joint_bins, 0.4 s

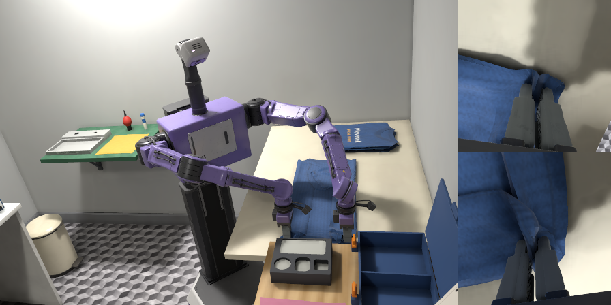R joints 95 -9 57 71 85 72 8, 465 95 18, 4 -3 -100, 74 -67 5, 10. L joints 93 32 56 64 -51 -72 -84, 611 262 18, 1 -1 -100, 75 -67 1, 9. Torso joints 737. Base. Camera 1584 -538 1068, -82 34 -45, 45 88 -17

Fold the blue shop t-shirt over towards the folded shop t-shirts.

128 127 128 128 128 129 129 12 129 129 127 130 127 129 129 14 128 128 128 128
